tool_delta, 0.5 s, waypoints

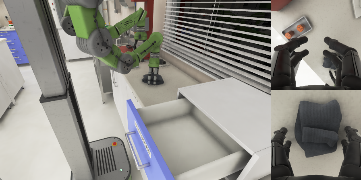R 116 445 877, -1 100 -1, 23 1 97, 126, tips 19 -74 147, 18 74 147, -18 74 146, -18 -74 146. L 35 327 1092, 0 100 0, 98 0 -21, 36, tips 19 26 147, 18 -26 146, -18 -26 147, -18 26 147. Base. Camera 1367, -1 52 85, 100 2 0

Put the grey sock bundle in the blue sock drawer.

R500500509499500500499t500506500i500495500m500494500r500506500 L500500500500500500500t500500500i500500500m500500500r500501500 B500500500
